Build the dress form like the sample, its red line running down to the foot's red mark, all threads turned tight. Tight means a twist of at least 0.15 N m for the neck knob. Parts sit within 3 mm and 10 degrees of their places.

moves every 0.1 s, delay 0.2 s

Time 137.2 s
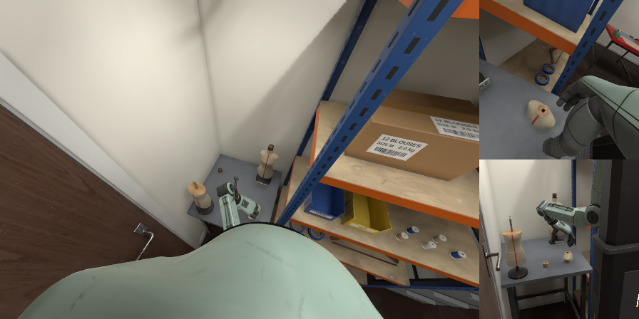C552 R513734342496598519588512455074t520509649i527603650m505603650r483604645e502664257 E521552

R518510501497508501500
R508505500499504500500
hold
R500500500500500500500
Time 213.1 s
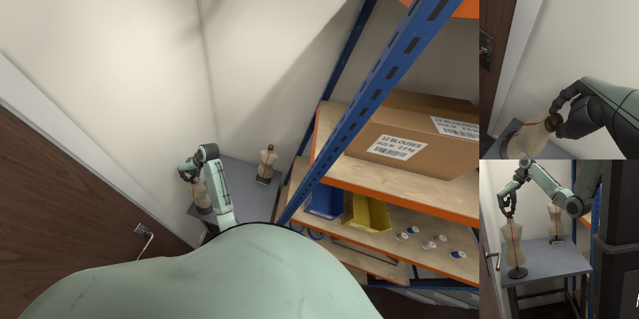C552 R440674357500600500406500535003t505540649i536572651m508553584r487551575e493658280 E521552

Rt513509498i492492497
Rt512510497i493491497
Rt511511497
Rt505499500i496501500
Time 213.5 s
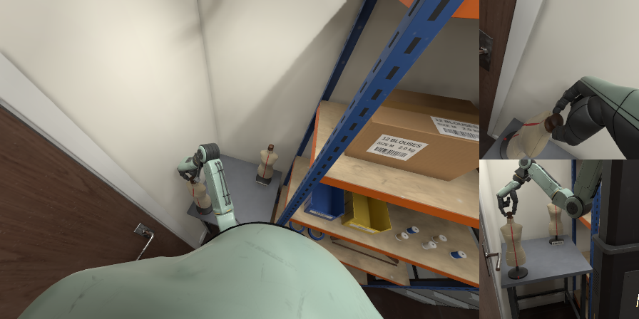C552 R440674357500600500406500535012t512535649i527577651m508553584r487551575e493659280 E521552

Rt503497500i499503500
Rt501496500i499505500
Rt498497499i503503499
Rt490500500i509500500
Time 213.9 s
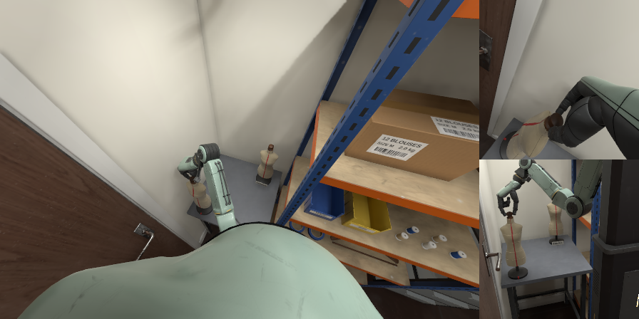C552 R440674357500600500406500535016t519532650i520580651m508553584r487551575e493659280 E521552

Rt484505500i516495500
Rt483509500i516492500
Rt490509499i510491499
Rt499510499i501491499
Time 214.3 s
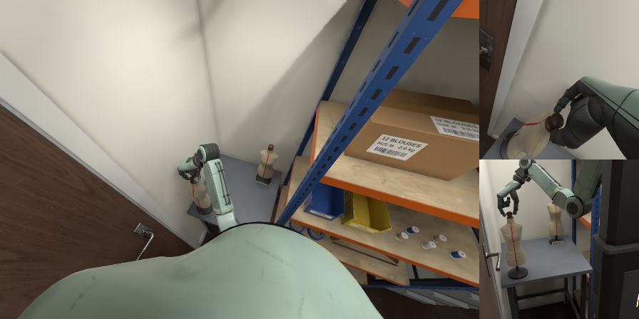C552 R440674357500600500406500535018t510531649i530582651m508553584r487551575e493659280 E521552

Rt507511499i495489498
Rt509511499i493489497
Rt510506500i495492498
Ri495493498
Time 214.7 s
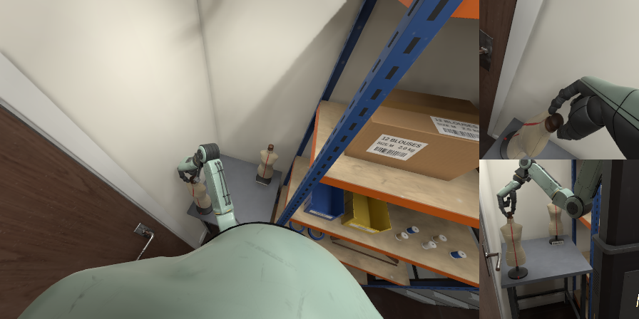C552 R440674357500600500406500535002t502541649i538571650m508553584r487551575e493659280 E521552

Rt511505499i494493497
Rt512506498i493493497
Rt513506498i492493497
Rt514508498i492493497
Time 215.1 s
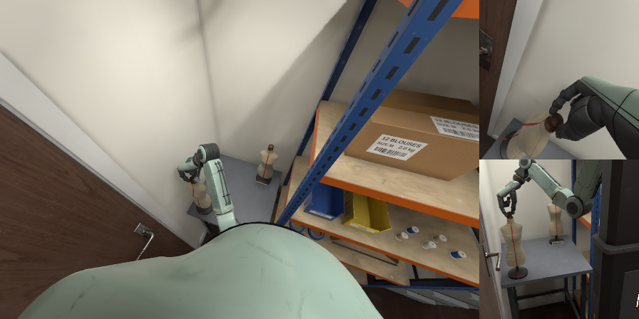C552 R440674357500600500406500535004t505540649i535573651m508553584r487551575e493658280 E521552

Rt513509497i492491497
Rt511511497i493490497
Rt509512497
Rt503498500i498502500
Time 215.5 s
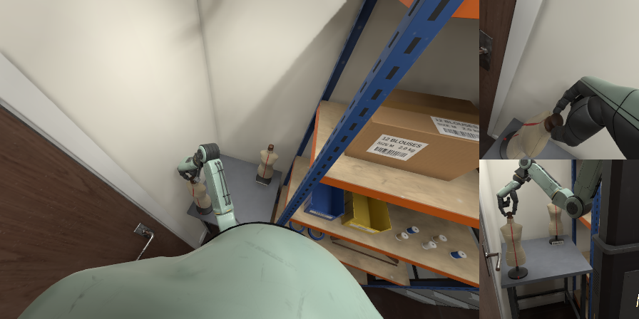C552 R440674357500600500406500535012t515534649i526578651m508553584r487551575e493658280 E521552

Rt501496500i500505500
Rt499495500i501505500
Rt493498500i507502500
R500500500t485502500i513497500
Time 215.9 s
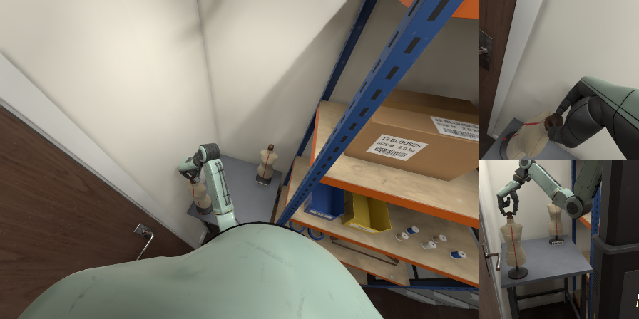C552 R440674357500600500406500535016t520532649i520581651m508553584r487551575e493659280 E521552

Rt482508500i517492500
Rt487510500i513491500
Rt496510499i505491499
Rt505511499i497490498
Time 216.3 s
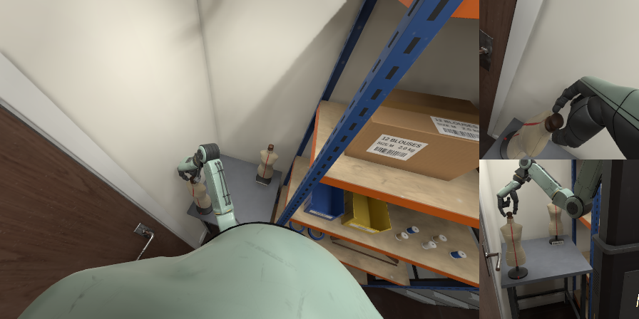C552 R440674357500600500406500535016t506532650i534580651m508553584r487551575e493659280 E521552

R500500500t509512499i493488497
Rt510507500i494492498
Rt510506500
Rt510505499i494493497
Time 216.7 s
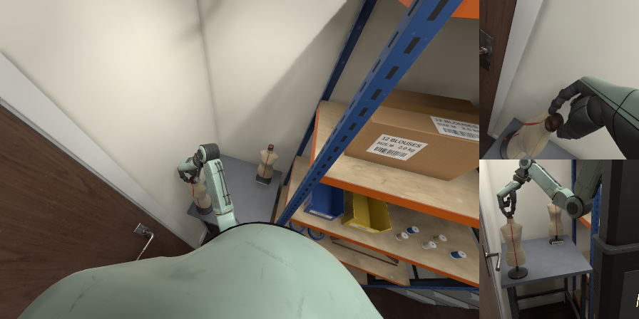C552 R440674357500600500406500535001t503542649i538571650m508553584r487551575e493659280 E521552

Rt511506498i493494497
Rt512506498i492494497
Rt513507498i492493497
Rt513509497i492492497
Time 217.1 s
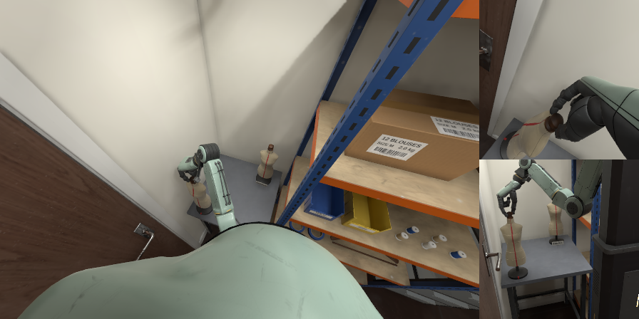C552 R440674357500600500406500535006t506538649i534574651m508553584r487551575e493659280 E521552

Rt512510497i493490497
Rt510511497
Rt504500500i497501500
Rt502497500i499504500
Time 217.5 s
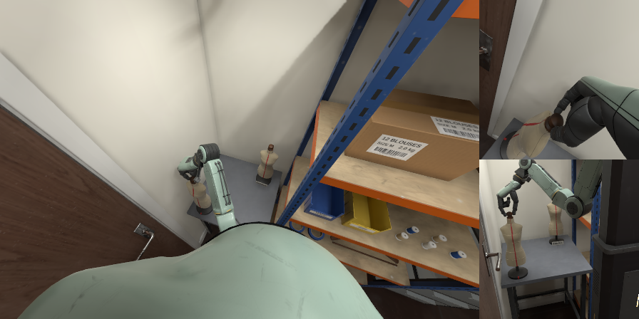C552 R440674357500600500406500535013t516534649i523578651m508553584r487551575e493659280 E521552

Rt501496500i500505500
Rt496497500i504503500
Rt488500500i511499500
Rt483505500i516494500
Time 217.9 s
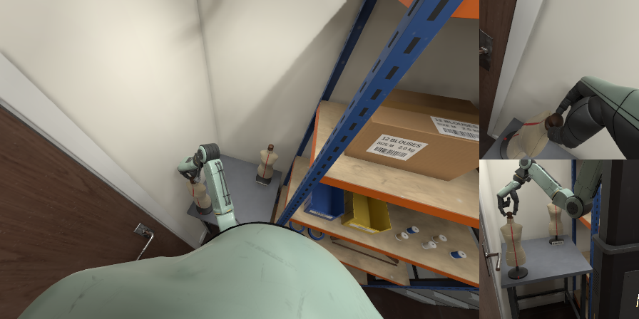C552 R440674357500600500406500535018t520531649i521582651m508553584r487551575e493659280 E521552

Rt483509500i515491500
Rt492510499i508491499
Rt501511499i499490498
Rt508512499i494489497
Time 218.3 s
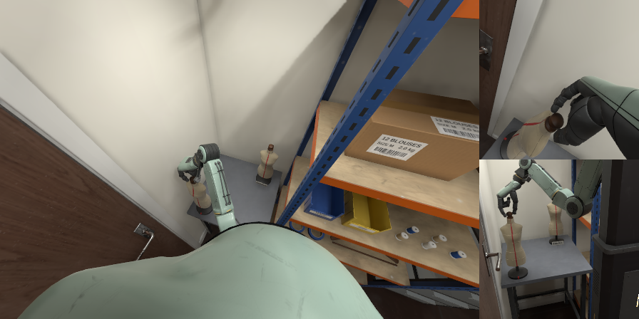C552 R440674357500600500406500535013t503534649i537578651m508553584r487551575e493659280 E521552

Rt509511500i494489498
Rt510506500i495492498
Rt510506500i494493498
Rt511505499i493494497
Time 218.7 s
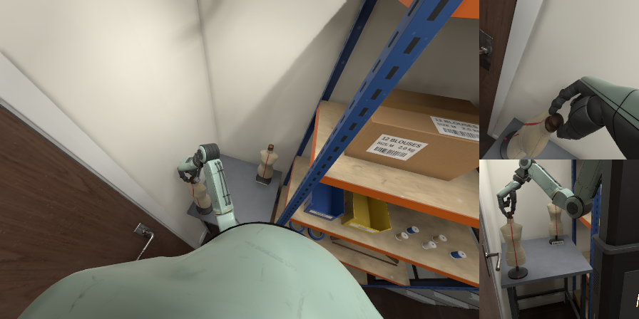C552 R440674357500600500406500535001t503542649i537571650m508553584r487551575e493659280 E521552

Rt513506498i493494497
Rt513507498i492493497
Rt513508497i492492497
Rt513510497i493491497
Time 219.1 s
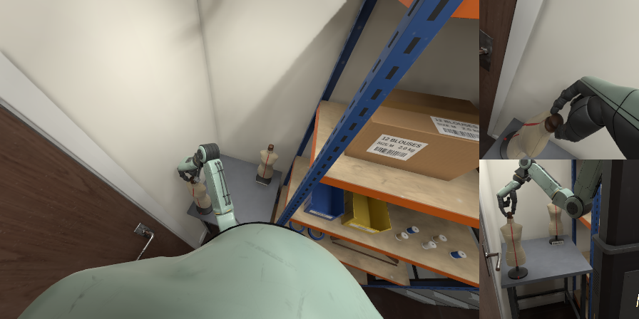C552 R440674357500600500406500535007t507538649i533575651m508553584r487551575e493659280 E521552

Rt511511497i495490497
hold
Rt503498500i498503500
Rt501495499i499505500
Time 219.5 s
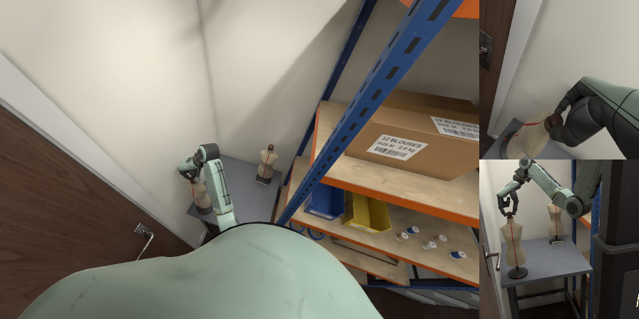C552 R440674357500600500406500535013t518534649i523578651m508553584r487551575e493658280 E521552

Rt498495499i501504500
Rt492498500i508501500
Rt485504500i515496500
Rt482509500i516492500
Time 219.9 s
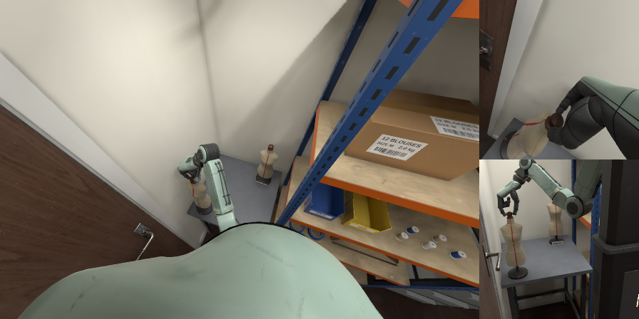C552 R440674357500600500406500535019t520530649i521583651m508553584r487551575e493659280 E521552

Rt487510500i511491500
Rt497510500i503491499
Rt506511499i496489498
Rt510512499i493489497
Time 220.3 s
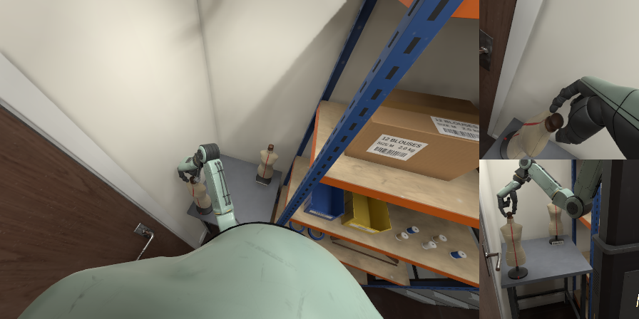C552 R440674357500600500406500535010t500536649i539576651m508553584r487551575e493659280 E521552

Rt510506500i494492498
Rt510505500i495493498
Rt511505499i494493497
Rt511506499i493493497
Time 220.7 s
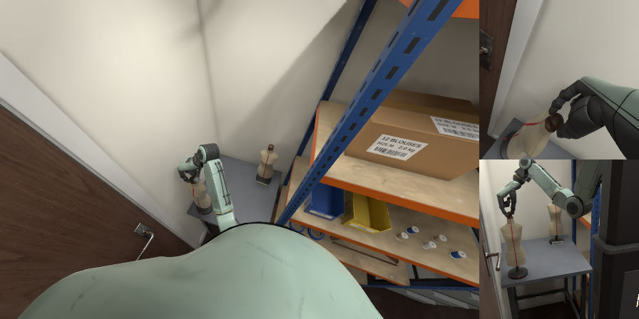C552 R440674357500600500406500535002t503542649i537571651m508553584r487551575e493659280 E521552

Rt512507498i492493497
Rt513508498i492493497
Rt513509497i493491497
Rt512510497i494490497
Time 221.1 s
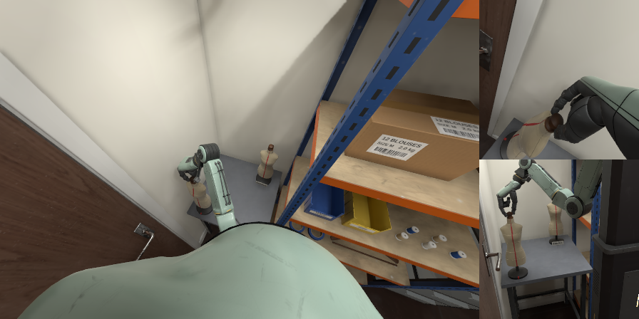C552 R440674357500600500406500535008t508537649i531575651m508553584r487551575e493659280 E521552

Rt510511497i496489497
Rt504499499i497501499
Rt501496500i499504500
Rt500496500i501505500
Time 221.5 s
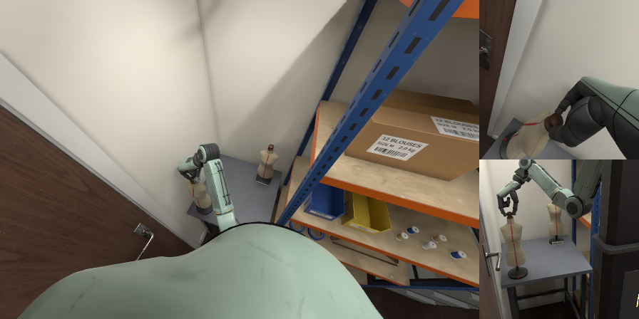C552 R440674357500600500406500535013t519533649i521578651m508553584r487551575e493659280 E521552

Rt495497500i506503500
Rt487501500i512499500
Rt482507500i516493500
Rt484509500i514491500
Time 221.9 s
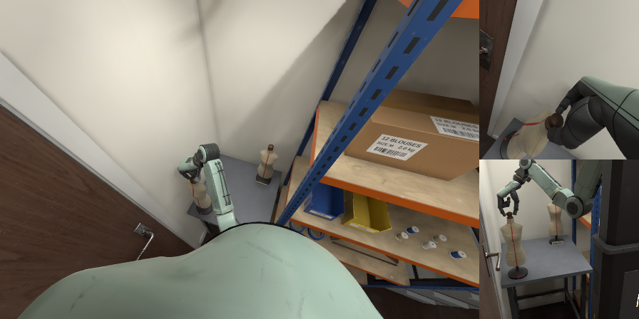C552 R440674357500600500406500535020t519530649i522583651m508553584r487551575e493659280 E521552

R500500500t493510499i506491499
Rt503511499i498490498
Rt509512499i493488497
Rt511507500i494491498
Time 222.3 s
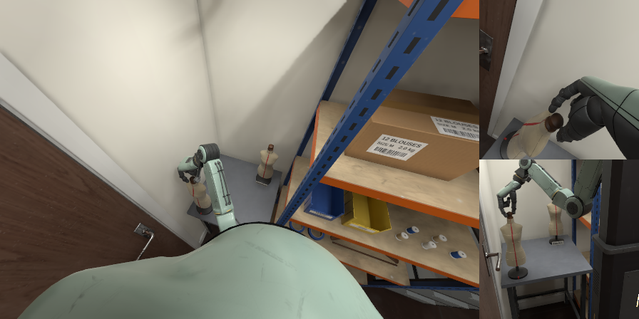C552 R440674357500600500406500535007t500537649i540574651m508553584r487551575e493659280 E521552

Ri495493498
Rt511505500i495493498
Rt511506499i494493497
Rt512506498i493493497
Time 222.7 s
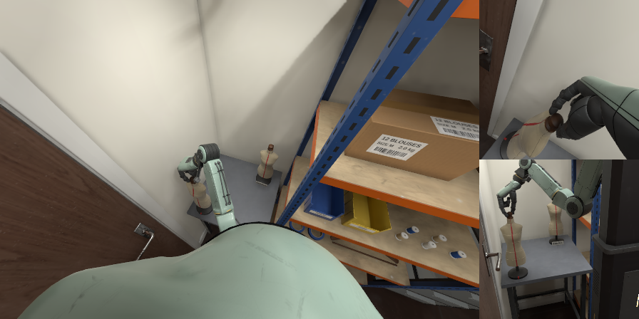C552 R440674357500600500406500535003t504541649i536572651m508553584r487551575e493659280 E521552

Rt513507498i492493497
Rt513508497i492492497
Rt513510497i493491497
Rt511511497i495490497
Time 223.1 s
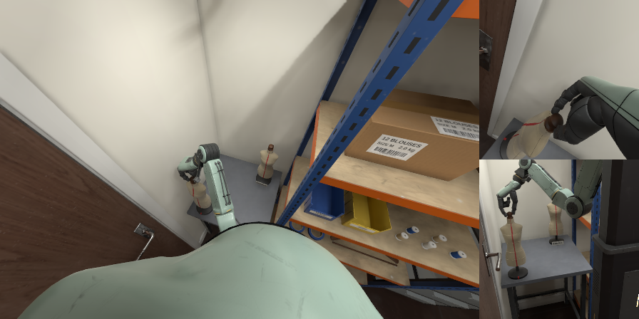C552 R440674357500600500406500535009t510536649i530576651m508553584r487551575e493658280 E521552

Rt505500500i496501500
Rt503497500i498503500
Rt501495500i499505500
Rt498497500i503503500
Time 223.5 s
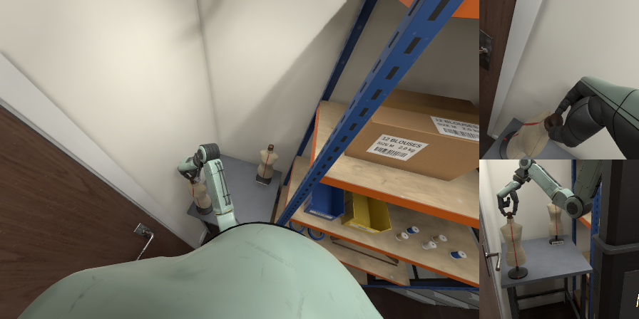C552 R440674357500600500406500535014t519533649i521579651m508553584r487551575e493659280 E521552

Rt490500500i509500500
Rt484505500i516495500
Rt483509500i516492500
Rt490509499i510491499
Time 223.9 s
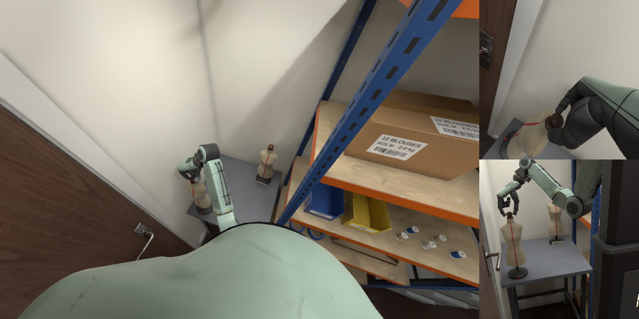C552 R440674357500600500406500535020t516529649i524583651m508553584r487551575e493659280 E521552

Rt499510499i501491499
Rt507512499i495489498
Rt509511499i493489497
Rt510506500i495492498
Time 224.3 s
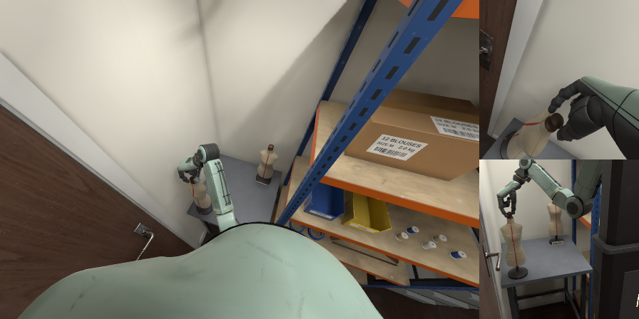C552 R440674357500600500406500535004t501540649i540573650m508553584r487551575e493659280 E521552

Ri495493498
Rt511505499i494494497
Rt512506498i492494497
Rt513506498i492493497
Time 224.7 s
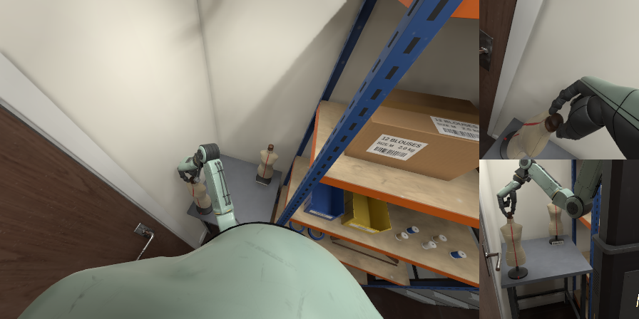C552 R440674357500600500406500535003t504541649i537572651m508553584r487551575e493659280 E521552

Rt514508498i492492497
Rt513509497i493491497
Rt512511497i494490497
Rt510512497
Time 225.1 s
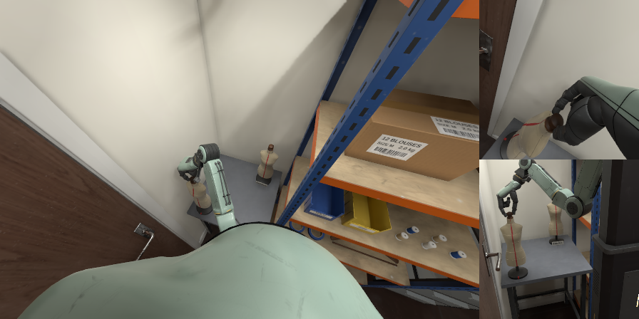C552 R440674357500600500406500535011t511535649i528576651m508553584r487551575e493659280 E521552

Rt504499500i497502500
Rt502496500i498505500
Ri500505500
Rt494498500i506502500
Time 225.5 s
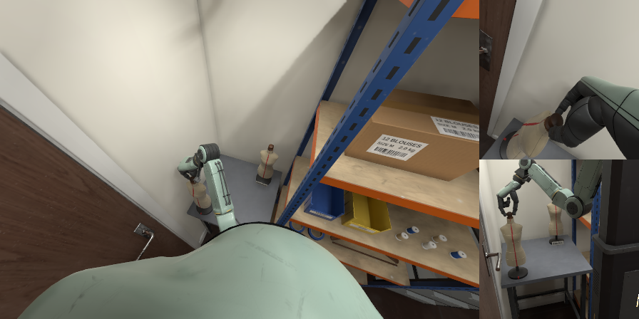C552 R440674357500600500406500535014t518533649i521579651m508553584r487551575e493659280 E521552

Rt486502500i514497500
Rt482507500i517493500
Rt486510499i513491499
Rt495510499i504491499
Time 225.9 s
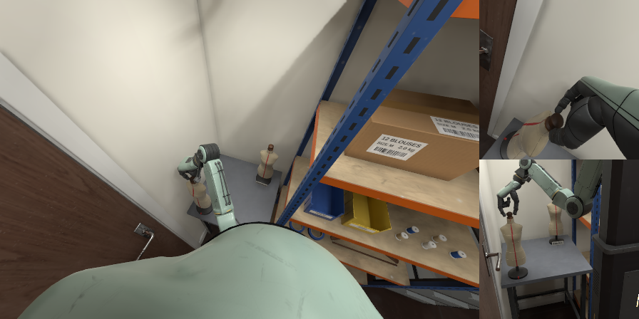C552 R440674357500600500406500535019t513530649i527582651m508553584r487551575e493659280 E521552

Rt505511499i497489498
Rt509511500i493488498
Rt510507500i494492498
Rt510506500
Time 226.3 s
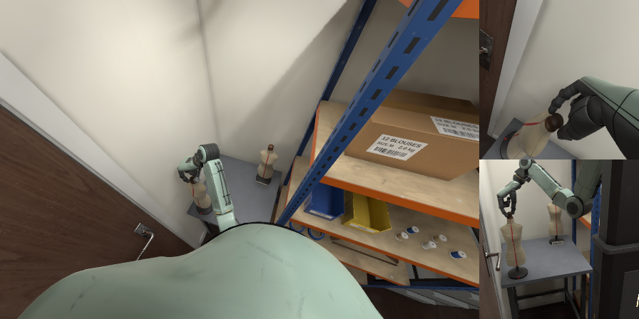C552 R440674357500600500406500535002t502541649i538571650m508553584r487551575e493659280 E521552

Rt511505499i495493497
Rt512505499i494494497
Rt513506498i492494497
Rt514507498i491493497
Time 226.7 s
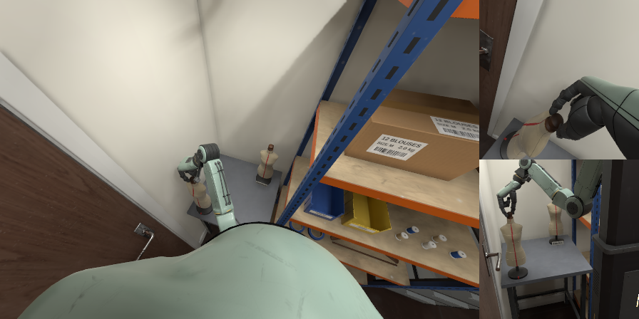C552 R440674357500600500406500535003t504541649i536572651m508553584r487551575e493659280 E521552

Rt515508498i492492497
Rt514509498i493491497
Rt513511497
Rt508510497i498490497
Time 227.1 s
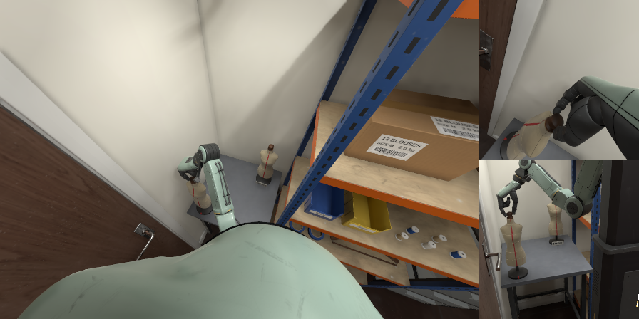C552 R440674357500600500406500535011t511535649i526577651m508553584r487551575e493659280 E521552

Rt506504499i499496499
Rt505497500i499504500
Rt505495500i499505500
hold
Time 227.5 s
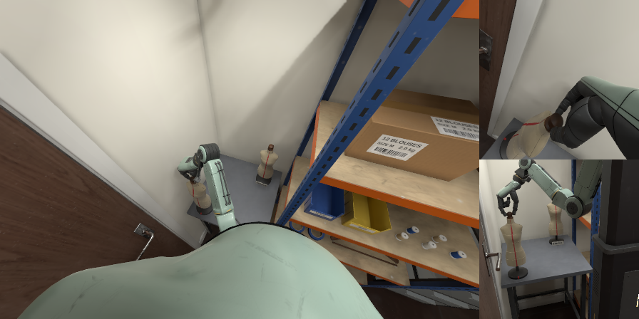C552 R440674357500600500406500535013t515534649i521578650m508553584r487551575e493658280 E521552

hold
hold
hold
Rm500500501
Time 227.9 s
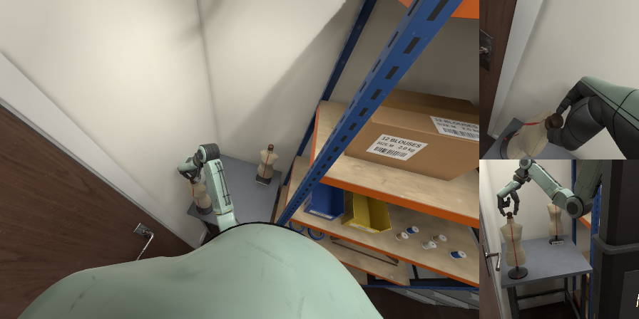C552 R440674357500600500406500535020t520529649i520583651m508553584r487551575e493659280 E521552

Rt499500500m500499504r500498503
Rm500499505r500498505
hold
R500495500
R501489500
R501486500
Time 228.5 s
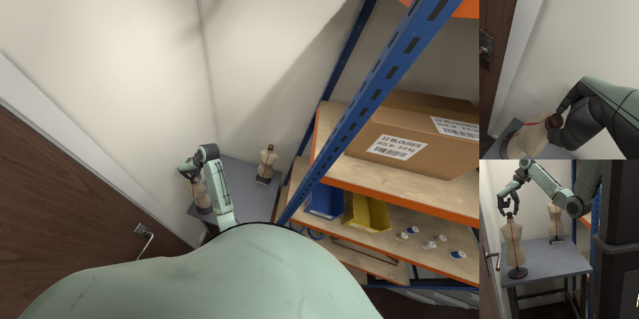C552 R440674357500600500406500535020t519529649i520583651m508552589r487549579e493659280 E521552

R501487500
R501492500
hold
hold
